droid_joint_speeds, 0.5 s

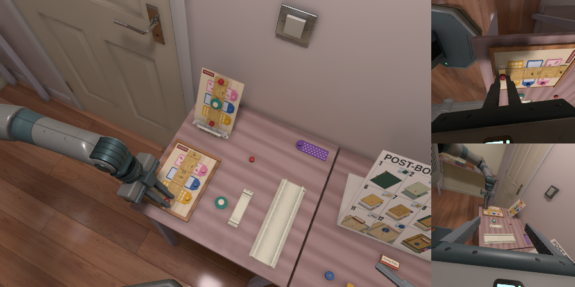R joints 23 49 20 123 -63 90 -41, 460 -292 1117, 25 89 -38, 95 -16 26, 128. L joints 66 62 -87 133 71 -57 -3, 448 181 813, 12 -44 -89, 96 26 0, 17. Torso joints 663. Base. Camera 309 -94 1735, 36 26 -89, 59 -81 0

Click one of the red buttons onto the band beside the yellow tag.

[0.01, 0.00, -0.01, -0.01, -0.01, 0.00, 0.00, 0.00, -0.06, -0.01, -0.02, -0.04, -0.07, 0.04, -0.01, 0.93, -0.001, 0.000, 0.000, 0.000]
